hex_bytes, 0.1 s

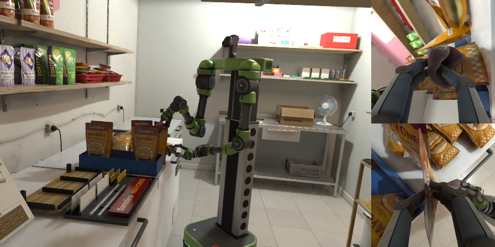R -142 399 2005, -29 90 31, 73 -1 69, 0, tips 0 -10 147, 12 0 145, -12 4 148. L -53 544 2075, -95 -32 -2, -26 80 -53, 0, tips 0 11 145, 12 -7 147, -12 -5 147. Base. Camera 1477, 1 17 99, 100 -6 0

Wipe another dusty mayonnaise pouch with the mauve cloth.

800800800800800800FFF8008008008008008008008008007F187C878800800800FFF800800800800800800800800800800800800
